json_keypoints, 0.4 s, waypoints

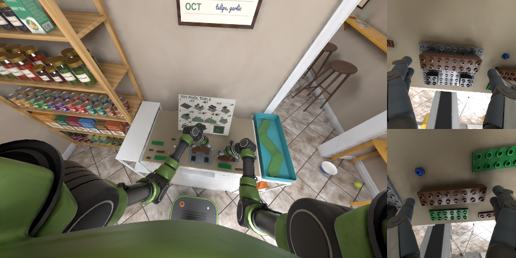R 462 -192 38, 0 0 -100, -2 -100 0, 126, tips 0 -80 142, 12 81 142, -12 81 142. L 492 3 78, 0 0 -100, 2 -100 0, 126, tips 0 80 143, 12 -79 143, -12 -80 143. Base. Camera 102 8 946, 54 7 -84, 13 -99 0
{"right": {"points": [461.7, -191.8, 157.9, 462.8, -118.6, 38.0, 460.4, -264.7, 37.9], "thumb": [0.0, -80.3, 142.3], "index": [11.5, 81.4, 141.8], "middle": [-11.5, 81.0, 142.3]}, "left": {"points": [492.2, 2.8, 198.0, 493.3, -70.4, 78.1, 490.5, 75.7, 77.9], "thumb": [0.0, 79.6, 142.6], "index": [11.5, -79.5, 143.3], "middle": [-11.5, -79.5, 143.4]}, "base": [0.0, 0.0, 0.000]}

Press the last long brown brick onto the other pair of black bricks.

{"right": {"points": [463.0, -192.2, 152.4, 464.0, -126.7, 32.5, 461.9, -257.4, 32.3], "thumb": [0.0, -68.8, 145.5], "index": [11.5, 67.4, 146.2], "middle": [-11.5, 67.1, 146.3]}, "left": {"points": [493.3, 2.9, 218.4, 494.2, -70.3, 98.5, 491.3, 75.8, 98.3], "thumb": [0.0, 79.8, 142.6], "index": [11.5, -80.1, 143.2], "middle": [-11.5, -80.2, 143.4]}, "base": [0.2, -0.1, 0.000]}
